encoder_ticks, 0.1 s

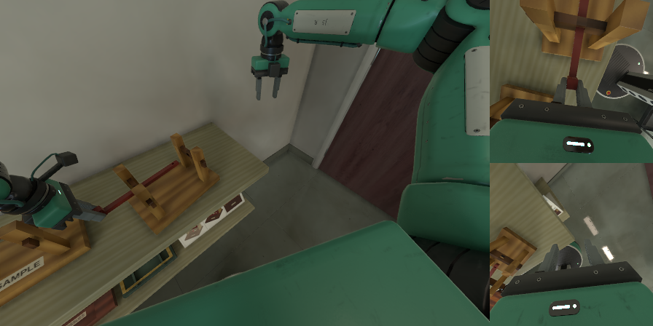R joints 124 37 -120 82 -63 87 39, 661 -270 272, 0 0 -100, -4 -100 0, 52. L joints 123 76 -122 134 -84 70 -2, 426 295 137, 14 -22 -96, -84 -54 0, 19. Torso joints 557. Base. Camera 130 -22 547, 64 -20 -74, -30 -96 0
3457,2473,688,2978,1330,3034,2490,52,3449,2915,659,3578,1092,2839,2027,19,557,0,0,2048

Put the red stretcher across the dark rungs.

3457,2473,689,2979,1330,3034,2490,52,3431,2853,670,3559,1094,2808,2065,0,557,0,0,2048
